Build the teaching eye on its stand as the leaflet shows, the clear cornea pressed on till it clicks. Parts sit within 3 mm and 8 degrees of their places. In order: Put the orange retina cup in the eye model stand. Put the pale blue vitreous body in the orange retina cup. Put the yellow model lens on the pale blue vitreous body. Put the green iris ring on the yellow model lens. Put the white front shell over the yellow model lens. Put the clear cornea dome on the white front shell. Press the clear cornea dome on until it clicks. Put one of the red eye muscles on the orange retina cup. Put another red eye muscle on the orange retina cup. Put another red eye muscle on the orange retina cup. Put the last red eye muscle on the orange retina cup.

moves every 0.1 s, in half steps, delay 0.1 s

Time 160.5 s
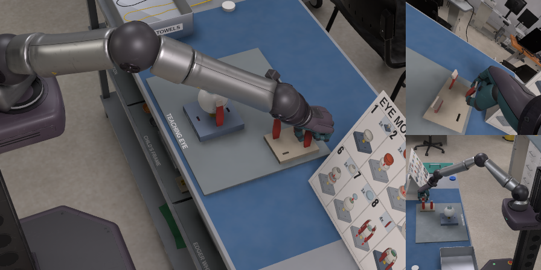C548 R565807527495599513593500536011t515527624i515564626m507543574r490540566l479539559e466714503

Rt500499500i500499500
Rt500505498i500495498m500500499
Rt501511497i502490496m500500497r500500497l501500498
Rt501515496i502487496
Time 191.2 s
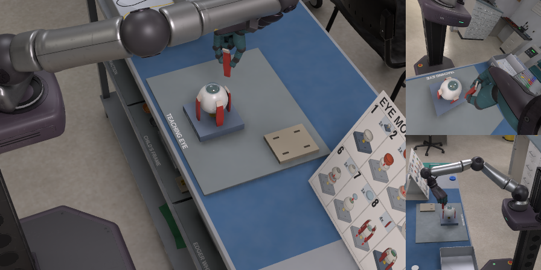C548 R513777564494599484409501541007t515531624i515562626m506545563r490542556l478542551e470715517

R438538519498424501500e499482533
R447554513498424501500e500486535
R460568503498426501500e505500531
R473574494498436501500
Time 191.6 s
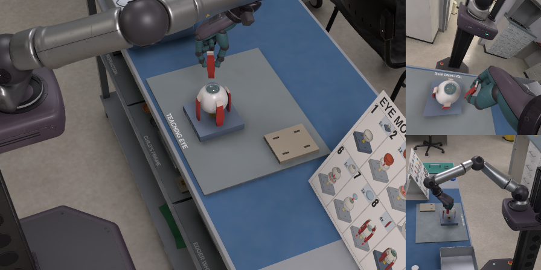C548 R503783567501598482400501497007t515531624i515562626m506545563r490542556l478542551e469712522

R486572489498450501500
R495554489498468501500
R497532493
R498512496
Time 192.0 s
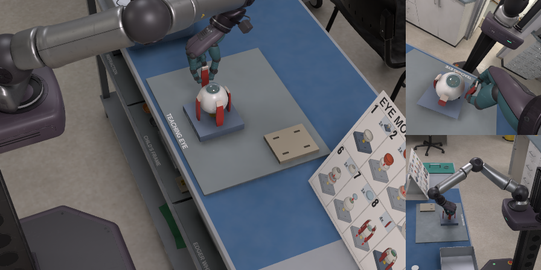C548 R501795566507598482406500465007t515531624i515562626m506545563r490542556l478542551e471714524

hold
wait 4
R498498496
hold
hold
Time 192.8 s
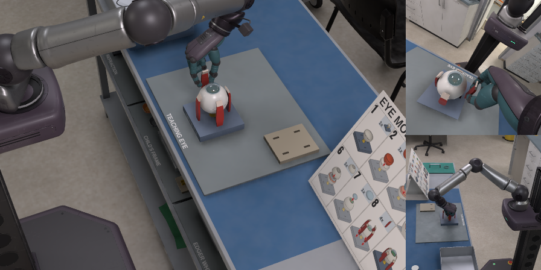C548 R501797566507598482407500463007t515531624i515562626m506545563r490542556l478542551e471715525

hold
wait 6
R502506495501500502500
R504512489501502502500
R505516487499502503500
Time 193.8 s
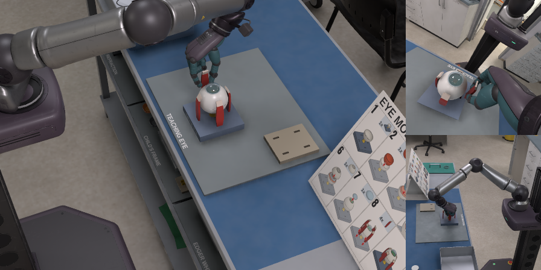C548 R501797566507598482407500463007t515531624i515562626m506545563r490542556l478542551e471715524

R505516487
R502514490
R499512494
hold
